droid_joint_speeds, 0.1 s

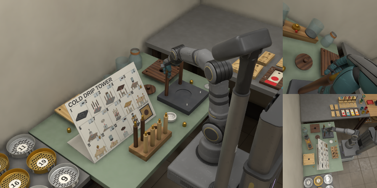R joints 0 3 -29 112 -6 30 12, 455 -209 172, -1 1 -100, 81 -58 -1, 25, tips 13 20 105, 20 58 105, 5 58 105. Torso joints 436. Base. Camera -352 1017 1237, 48 -61 -63, -79 -62 -1

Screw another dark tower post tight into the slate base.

[0.59, 0.21, 0.14, -0.23, 1.88, 0.65, -3.07, 0.69, 0.000, 0.000, 0.000, 0.000, 0.000, 0.000, 0.000, 0.000, 0.000, 0.000, 0.000, 0.000, 0.00]
